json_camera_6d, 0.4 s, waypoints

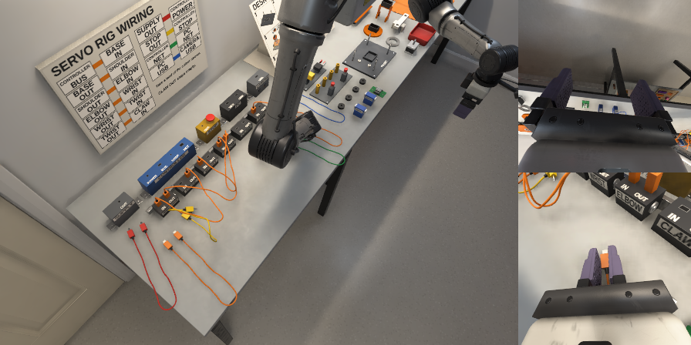R 13 -73 1158, -83 49 26, -32 -81 49, 15. L 664 -221 1082, 0 51 86, -62 68 -40, 94. Base. Camera 1760, 0 -51 -86
{"right": {"position": [0.013, -0.073, 1.158], "rotation": [-0.446, -0.327, -0.833, -0.323, -0.809, 0.491], "gripper": 0.015}, "left": {"position": [0.664, -0.221, 1.082], "rotation": [0.788, 0.527, -0.318, -0.616, 0.677, -0.403], "gripper": 0.094}, "base": [0.000, 0.000, 0.000]}

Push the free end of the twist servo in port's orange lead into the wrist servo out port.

{"right": {"position": [0.006, -0.118, 1.088], "rotation": [-0.735, -0.370, -0.568, -0.087, -0.780, 0.620], "gripper": 0.000}, "left": {"position": [0.664, -0.221, 1.082], "rotation": [0.788, 0.528, -0.318, -0.616, 0.677, -0.403], "gripper": 0.094}, "base": [0.000, 0.000, 0.000]}
